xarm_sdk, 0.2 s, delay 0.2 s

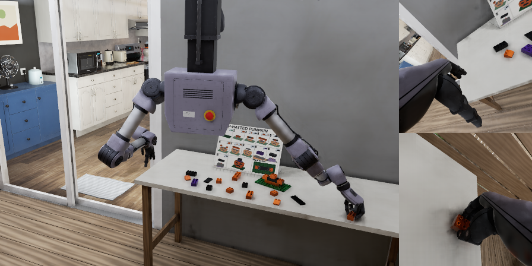R 204 -745 19, 0 0 -100, -43 -90 0, 26, tips 15 25 124, 22 66 125, 5 66 125, -11 40 64, -27 38 58. L 330 350 147, 0 0 -100, -100 0 0, 96, tips 15 12 123, 26 -105 124, 5 -106 125, -16 -106 122, -40 -102 103. Base. Camera -1531 -265 929, 94 17 -30, 18 -98 2
right.set_servo_cartesian([204.4, -745.3, 19.1, -180.0, 0.1, -25.5])
right.set_gripper_position(232)
right.move_thumb(14.8, 25.1, 124.1)
right.move_index(22.2, 66.2, 125.4)
right.move_middle(5.0, 66.4, 125.2)
right.move_ring(-11.3, 39.8, 63.8)
right.move_little(-27.1, 37.6, 57.6)
left.set_servo_cartesian([330.1, 349.9, 147.3, -180.0, 0.1, -89.9])
left.set_gripper_position(850)
left.move_thumb(15.0, 12.0, 123.1)
left.move_index(25.9, -105.4, 124.4)
left.move_middle(5.0, -106.2, 125.3)
left.move_ring(-16.1, -106.4, 121.7)
left.move_little(-39.7, -102.0, 103.2)
base.move(0.0, 0.0, 0.0)

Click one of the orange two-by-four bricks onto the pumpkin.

right.set_servo_cartesian([211.9, -735.9, 32.9, -180.0, 0.0, -22.9])
right.set_gripper_position(93)
right.move_thumb(18.7, 59.5, 111.0)
right.move_index(20.2, 46.2, 119.4)
right.move_middle(5.0, 49.4, 118.1)
right.move_ring(-11.4, 39.8, 59.5)
right.move_little(-27.1, 37.4, 54.0)
left.set_servo_cartesian([330.1, 349.7, 147.3, -180.0, 0.1, -89.9])
left.move_thumb(15.0, 11.9, 123.1)
